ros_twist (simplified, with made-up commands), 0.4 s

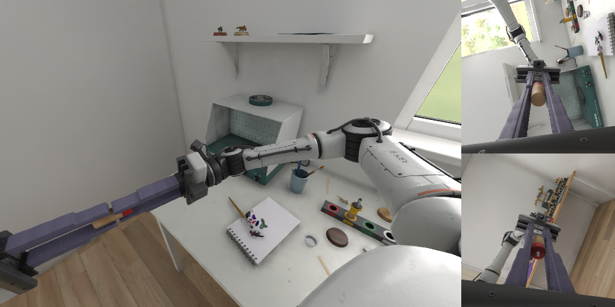R 430 -3 311, -1 100 -1, 26 0 -97, 23. L 430 27 312, 0 -100 0, 8 0 -100, 27. Base. Head -35 34. Camera 143 -51 580, 68 -47 -56, -57 -82 0

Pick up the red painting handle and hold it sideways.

right_twist: {linear: {x: 0.000, y: 0.000, z: 0.000}, angular: {x: 0.00, y: 0.00, z: 0.00}}
right_gripper: {position: 0.000}
left_twist: {linear: {x: 0.000, y: 0.000, z: 0.000}, angular: {x: 0.00, y: 0.00, z: 0.00}}
left_gripper: {position: 0.000}
cmd_vel: {linear: {x: -0.009, y: 0.000}, angular: {z: 0.001}}
head: {pan: 0.00, tilt: 0.00}
